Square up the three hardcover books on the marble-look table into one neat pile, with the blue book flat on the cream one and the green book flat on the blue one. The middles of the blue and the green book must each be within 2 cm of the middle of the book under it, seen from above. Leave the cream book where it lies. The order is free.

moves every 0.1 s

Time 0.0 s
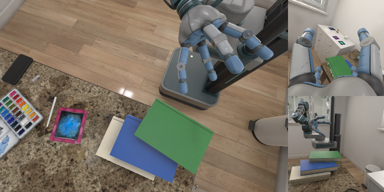C574 R551577286539519410412537470160t500407658i593500658m500593658r407500658e548525386

hold
R500504497502500501500
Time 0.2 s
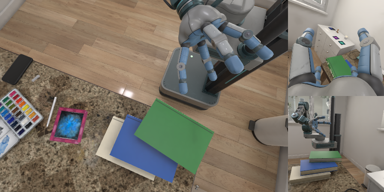C574 R550577285539519410412537470160t500407658i593500658m500593658r407500658e548525386

R501511493505501503500
R501520487509502507500
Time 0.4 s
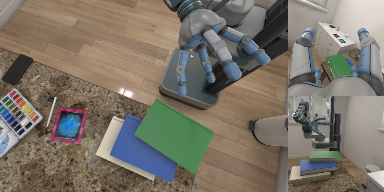C574 R551580283538524411411536472160t500407658i593500658m500593658r407500658e549524386

R501528482514502509500
R500531479516503511500
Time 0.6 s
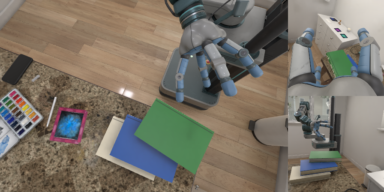C574 R551587279534537414408532477160t500407658i593500658m500593658r407500658e551524384

R498530479516504511500
R497528480516505512500
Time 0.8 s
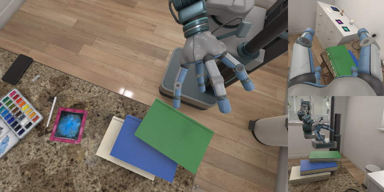C574 R550593275529549417405527483160t500407658i593500658m500593658r407500658e553523381

R496526480516506512500
R496523480516507512500
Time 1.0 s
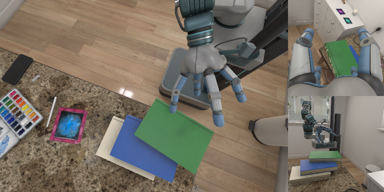C574 R549599271521560423403520490160t500407658i593500658m500593658r407500658e555523378

R496521481516507512500
R496518481515507513500
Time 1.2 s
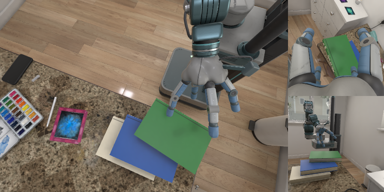C574 R548604267511570429401513496160t500407658i593500658m500593658r407500658e557523374

R497516480515508513500
R498512480514509512500
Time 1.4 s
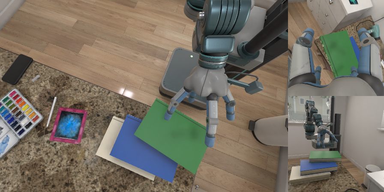C574 R547607263501577437400504503160t500407658i593500658m500593658r407500658e558523368

R499510480514509512500
R500508481514510512500
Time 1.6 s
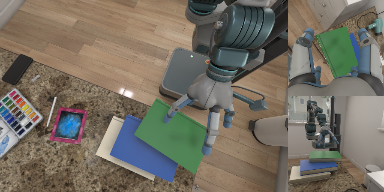C574 R546609259491583445401495509160t500407658i593500658m500593658r407500658e560523361

R503506481513511513500
R505504482512511513500
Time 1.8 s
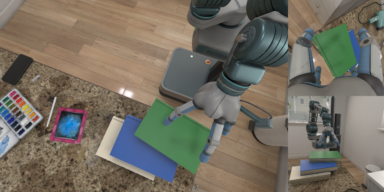C574 R546610255479586454402485516160t500407658i593500658m500593658r407500658e564524353

R508503483512511512500
R510502484512512511500
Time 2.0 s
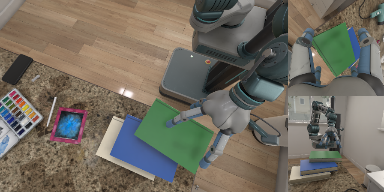C574 R548611252469588464406476522160t500407658i593500658m500593658r407500658e568525343

R512501486511511510500
R510500491507508507500
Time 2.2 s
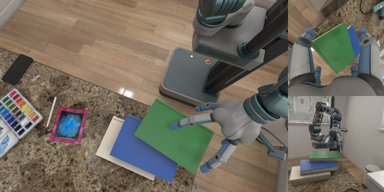C574 R550611250461588473409468527160t500407658i593500658m500593658r407500658e574527334

R505500497503504504500
R500500500
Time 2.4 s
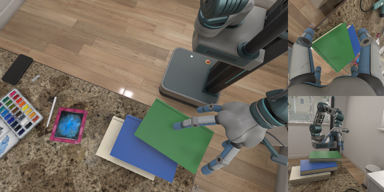C574 R551611250459587475411466529160t500407658i593500658m500593658r407500658e576528330

hold
hold
